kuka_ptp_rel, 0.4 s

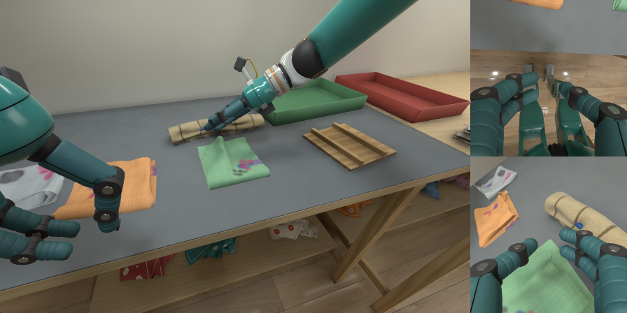R joints 92 39 -130 61 36 42 169, 585 -79 62, 18 80 -57, 84 -42 -33, 26, tips 0 -22 145, 12 21 146, -12 21 146. L joints 93 57 -95 128 -98 59 3, 328 90 109, 1 -18 -98, 5 -98 18, 24, tips 0 21 145, 12 -20 147, -12 -20 146. Torso joints 485. Base. Head -15 38. Camera 192 -22 275, 76 -20 -62, -26 -97 0

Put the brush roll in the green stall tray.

R: PTP_REL {A1 6.43, A2 3.67, A3 -2.28, A4 7.96, A5 -2.35, A6 -6.62, A7 -2.00}
R: GRIP(26.0)
L: GRIP(24.1)
